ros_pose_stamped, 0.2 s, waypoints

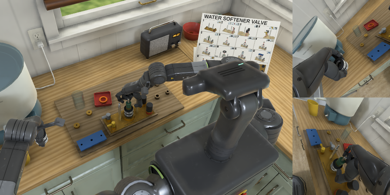R 470 7 99, -13 14 -98, 75 67 0, 31, tips 16 15 107, 16 78 108, 6 44 72, -10 41 62, -22 40 57. L 410 389 198, 0 -1 -100, -99 14 0, 34, tips 15 -22 124, 24 -71 125, 6 -72 124, -10 -43 56, -22 -42 51. Base. Camera -178 337 994, 55 -36 -75, -50 -87 5
right_pose: {position: {x: 0.4703, y: 0.0072, z: 0.0992}, orientation: {x: -0.407, y: -0.908, z: -0.038, w: 0.088}}
right_gripper: {position: 0.0311}
right_thumb: {thumb_x: 0.0157, thumb_y: 0.0149, thumb_z: 0.1074}
right_index: {index_x: 0.0159, index_y: 0.0782, index_z: 0.1076}
right_middle: {middle_x: 0.0060, middle_y: 0.0438, middle_z: 0.0723}
right_ring: {ring_x: -0.0100, ring_y: 0.0414, ring_z: 0.0620}
right_little: {little_x: -0.0215, little_y: 0.0401, little_z: 0.0570}
left_pose: {position: {x: 0.4103, y: 0.3888, z: 0.1983}, orientation: {x: 0.657, y: -0.754, z: 0.001, w: 0.003}}
left_gripper: {position: 0.0345}
left_thumb: {thumb_x: 0.0151, thumb_y: -0.0219, thumb_z: 0.1242}
left_index: {index_x: 0.0239, index_y: -0.0709, index_z: 0.1253}
left_middle: {middle_x: 0.0063, middle_y: -0.0720, middle_z: 0.1245}
left_ring: {ring_x: -0.0103, ring_y: -0.0432, ring_z: 0.0560}
left_little: {little_x: -0.0220, little_y: -0.0421, little_z: 0.0506}
base: {forward: 0.0000, left: 0.0000, turn_left: 0.000}

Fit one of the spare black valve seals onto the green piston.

right_pose: {position: {x: 0.4705, y: 0.0075, z: 0.1362}, orientation: {x: -0.407, y: -0.908, z: -0.038, w: 0.088}}
right_gripper: {position: 0.0308}
right_thumb: {thumb_x: 0.0155, thumb_y: 0.0156, thumb_z: 0.1074}
right_index: {index_x: 0.0156, index_y: 0.0776, index_z: 0.1076}
right_middle: {middle_x: 0.0060, middle_y: 0.0438, middle_z: 0.0743}
right_ring: {ring_x: -0.0100, ring_y: 0.0414, ring_z: 0.0640}
right_little: {little_x: -0.0212, little_y: 0.0402, little_z: 0.0576}
left_pose: {position: {x: 0.4106, y: 0.3833, z: 0.1980}, orientation: {x: 0.653, y: -0.757, z: 0.001, w: 0.004}}
left_gripper: {position: 0.0198}
left_thumb: {thumb_x: 0.0160, thumb_y: -0.0382, thumb_z: 0.1203}
left_index: {index_x: 0.0228, index_y: -0.0640, index_z: 0.1233}
left_middle: {middle_x: 0.0063, middle_y: -0.0636, middle_z: 0.1216}
left_ring: {ring_x: -0.0104, ring_y: -0.0435, ring_z: 0.0559}
left_little: {little_x: -0.0216, little_y: -0.0421, little_z: 0.0505}
base: {forward: -0.0001, left: 0.0000, turn_left: 0.000}
